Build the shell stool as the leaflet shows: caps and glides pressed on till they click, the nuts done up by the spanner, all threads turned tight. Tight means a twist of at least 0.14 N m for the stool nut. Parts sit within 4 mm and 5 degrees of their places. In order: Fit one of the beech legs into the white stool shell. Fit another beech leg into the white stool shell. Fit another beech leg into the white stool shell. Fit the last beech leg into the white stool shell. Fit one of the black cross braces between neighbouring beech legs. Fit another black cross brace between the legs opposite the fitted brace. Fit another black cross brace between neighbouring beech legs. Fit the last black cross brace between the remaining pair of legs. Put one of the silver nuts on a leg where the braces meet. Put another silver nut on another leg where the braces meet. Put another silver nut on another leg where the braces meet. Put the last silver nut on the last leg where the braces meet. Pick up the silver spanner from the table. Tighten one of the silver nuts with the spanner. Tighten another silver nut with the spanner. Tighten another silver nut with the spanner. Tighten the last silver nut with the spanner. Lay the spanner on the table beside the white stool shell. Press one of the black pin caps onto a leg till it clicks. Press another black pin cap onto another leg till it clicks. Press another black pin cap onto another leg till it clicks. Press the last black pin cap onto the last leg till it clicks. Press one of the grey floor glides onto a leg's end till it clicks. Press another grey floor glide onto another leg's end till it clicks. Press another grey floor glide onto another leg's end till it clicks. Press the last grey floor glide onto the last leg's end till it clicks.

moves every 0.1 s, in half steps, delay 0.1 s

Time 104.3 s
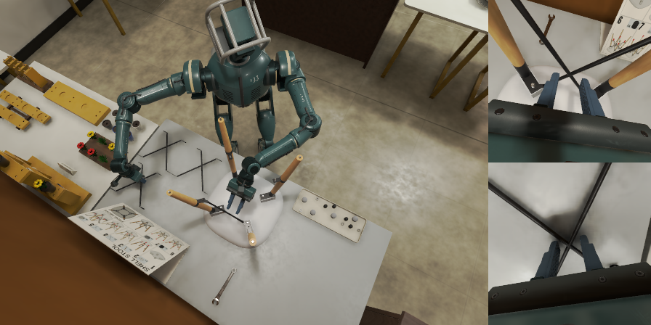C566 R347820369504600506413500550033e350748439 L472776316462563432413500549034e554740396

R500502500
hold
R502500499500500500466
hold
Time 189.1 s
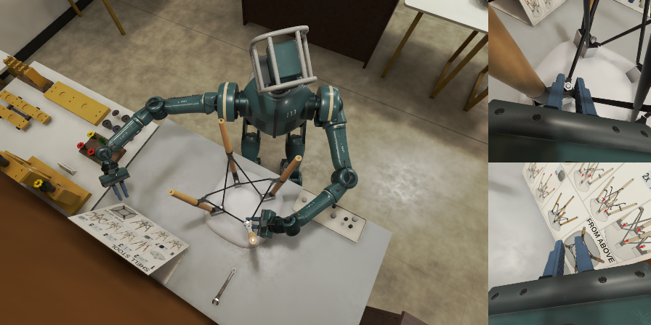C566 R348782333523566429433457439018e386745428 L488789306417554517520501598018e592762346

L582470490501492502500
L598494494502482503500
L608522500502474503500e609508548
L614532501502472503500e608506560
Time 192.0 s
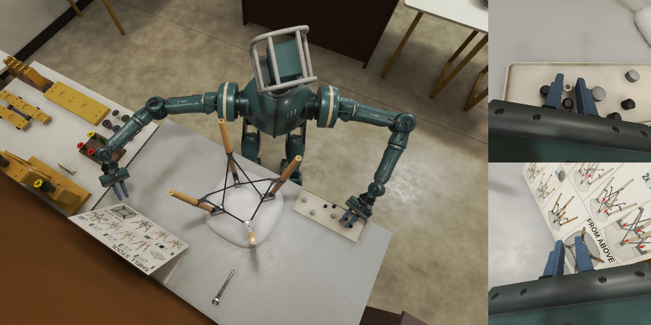C566 R348781333523566429433457439018e386745428 L595815307440553441430500571021e652753402

hold
L500500500500500500479
hold
hold
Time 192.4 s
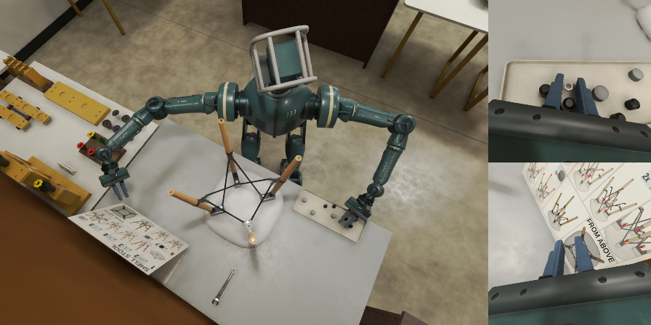C566 R348781333523566429433457439018e386745428 L595816307440553440430500571014e652753402

hold
hold
hold
L500474500
L496450500500502500500
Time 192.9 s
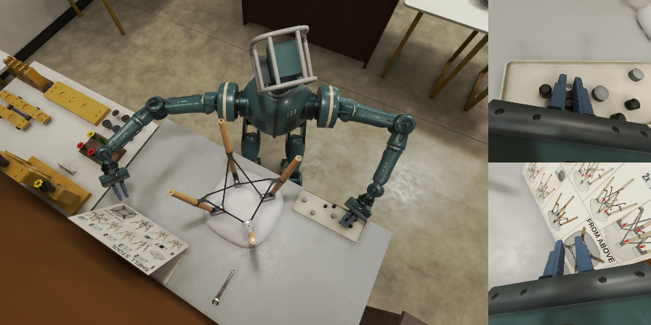C566 R348781333523566429433457439018e386745428 L595815307440553440430500571012e653752402

L473448502500512500500
L442458503499526503500
L412468507499540503500e488518459
L391476512499550503500e480532445
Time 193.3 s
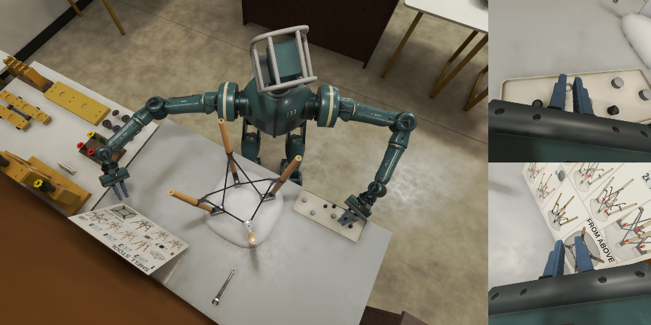C566 R348781333523566429433457439018e386745428 L586805308432553449440499580012e652752399

L384476516499556503500e471538434
L387476524501558502500
L389470527498558501500
L390466529498560501500
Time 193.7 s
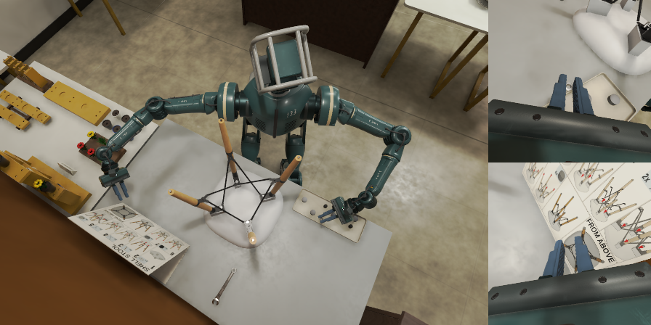C566 R348781333523566429433457439018e386745428 L561799312416552482478499598012e644760383

L395466530500560500500
L396466532500560500500
L402466533500560500500
L406466533499560498500e407494415
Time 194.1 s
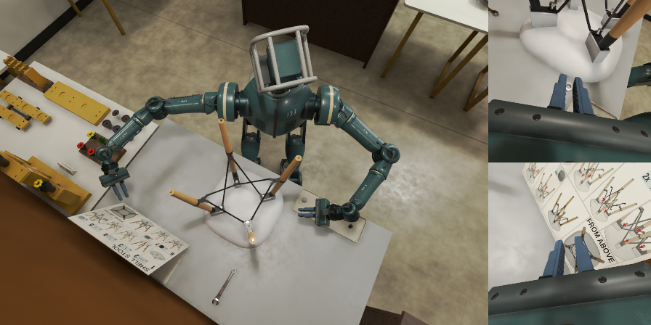C566 R348781333523566429433457439018e386745428 L538792319417552521524500597012e627764364

L413464529499558498500
L418462526500554500500
L427468526500548500500
L436478525501540497500
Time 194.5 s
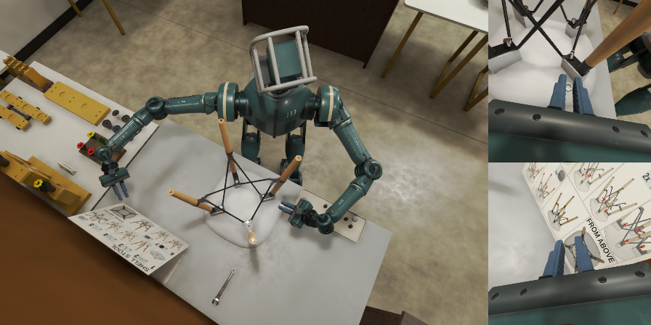C566 R348781333523566429433457439018e386745428 L517783326437553556566500575012e604761349

L449498527501522497500
L463516528500508500500
L483516519
hold
